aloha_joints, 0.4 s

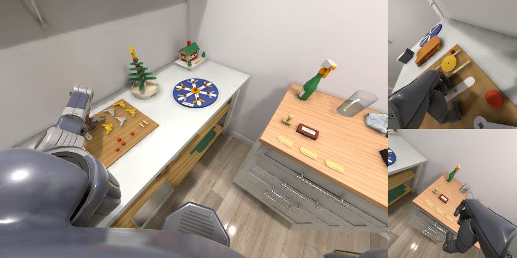R joints 83 98 -34 120 94 -115 56, 334 -320 353, 0 0 -100, 94 -34 0, 26, tips 17 19 107, 16 75 107, 6 44 74, -10 40 66, -21 39 60. L joints 65 69 -66 31 27 -102 119, 330 694 5, 0 0 -100, 93 -37 0, 21, tips 16 -22 106, 17 -72 108, 6 -43 74, -10 -40 66, -21 -39 60. Torso joints 582. Base. Head 16 53. Camera 104 21 584, 58 17 -80, 28 -96 0
[1.142, 1.203, -1.144, 0.539, 0.469, -1.786, 2.077, 0.22, 0.016, -0.022, 0.106, 0.017, -0.072, 0.108, 0.006, -0.043, 0.074, -0.010, -0.040, 0.066, -0.021, -0.039, 0.060, 1.442, 1.716, -0.588, 2.095, 1.637, -2.005, 0.980, 0.27, 0.017, 0.019, 0.107, 0.016, 0.075, 0.107, 0.006, 0.044, 0.074, -0.010, 0.040, 0.066, -0.021, 0.039, 0.060, 0.582, 0.000, 0.000, 0.000, 0.281, 0.926]

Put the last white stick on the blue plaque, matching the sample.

[1.137, 1.200, -1.144, 0.527, 0.468, -1.776, 2.076, 0.20, 0.017, -0.024, 0.106, 0.017, -0.069, 0.108, 0.006, -0.043, 0.074, -0.010, -0.040, 0.066, -0.021, -0.039, 0.060, 1.441, 1.717, -0.589, 2.094, 1.637, -2.004, 0.982, 0.27, 0.016, 0.019, 0.107, 0.016, 0.075, 0.108, 0.006, 0.044, 0.074, -0.010, 0.040, 0.065, -0.021, 0.039, 0.060, 0.582, 0.000, 0.000, 0.000, 0.282, 0.926]
